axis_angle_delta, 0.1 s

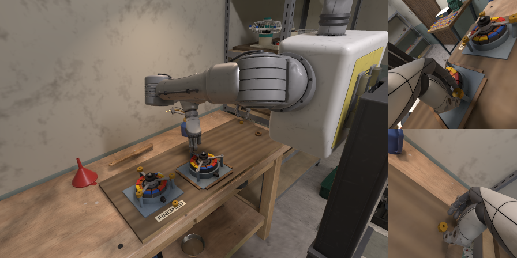R 632 -464 70, 1 0 -100, 100 0 1, 38, tips 14 23 134, 26 78 135, 7 78 136, -11 43 71. L 542 48 104, -1 -2 -100, 85 -53 1, 13, tips 16 -34 134, 25 -67 136, 6 -58 132, -11 -47 60. Base. Camera -172 654 709, 67 -58 -47, -67 -74 -4

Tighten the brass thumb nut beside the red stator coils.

right position: 0.1 0.0 0.0; rotation: 0.22 0.97 -0.10 0.1; thumb: 0.0 0.0 0.0; middle: 0.0 0.0 0.0; ring: 0.0 0.0 0.0
left position: 0.3 0.6 -0.1; rotation: 0.03 -0.03 -1.00 27.0; gripper: 0.0; thumb: 0.2 -1.7 -0.5; index: -0.1 0.9 -0.3; middle: 0.0 0.0 0.0; ring: 0.0 0.0 0.0
base: 0.0 0.0 0.0
